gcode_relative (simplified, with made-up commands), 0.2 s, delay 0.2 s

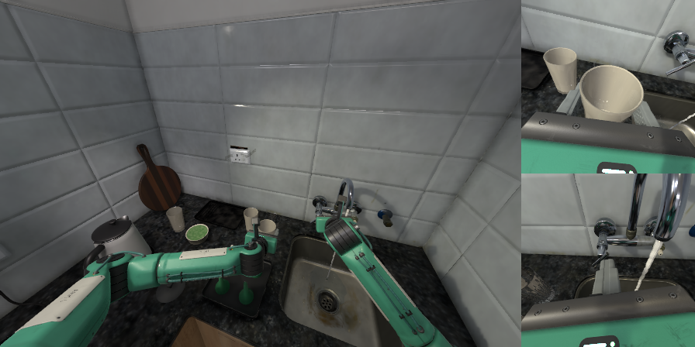R 688 -190 228, 89 -10 -45, -6 -99 11, 0. L 667 44 151, 92 -16 -37, -17 -98 0, 69. Base. Camera 147 11 697, 87 10 -47, 12 -99 0

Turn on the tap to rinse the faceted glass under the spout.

T1 G91 G1 X-25.8 Y-14.9 Z26.1 A8.9 B3.0 C2.9 S0.0
T2 G91 G1 X-4.5 Y-46.5 Z-19.4 A0.0 B0.0 C-1.4 S50.9
